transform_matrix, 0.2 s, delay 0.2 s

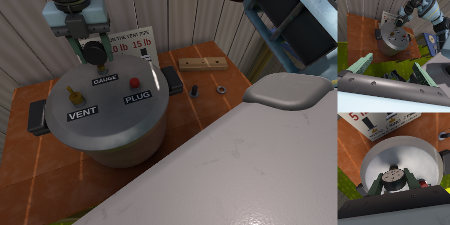R 568 -95 270, -1 1 -100, -44 -90 -1, 55. L 273 240 478, 44 -62 -65, -59 -75 31, 110. Base. Head -36 57. Camera 183 -41 540, 43 -32 -84, -59 -81 0
right matrix: 0.898 -0.440 -0.006 0.568 -0.440 -0.898 0.012 -0.095 -0.011 -0.008 -1.000 0.270; gripper: 0.055
left matrix: 0.675 -0.589 0.445 0.273 -0.244 -0.747 -0.619 0.240 0.697 0.309 -0.648 0.478; gripper: 0.110
base: 0.000 0.000 0.000
head: -0.633 1.001

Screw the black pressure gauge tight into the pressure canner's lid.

right matrix: 0.319 -0.948 -0.003 0.568 -0.948 -0.319 0.007 -0.096 -0.008 0.001 -1.000 0.269; gripper: 0.045
left matrix: 0.675 -0.589 0.445 0.273 -0.244 -0.747 -0.619 0.239 0.697 0.309 -0.648 0.478
head: -0.631 1.001
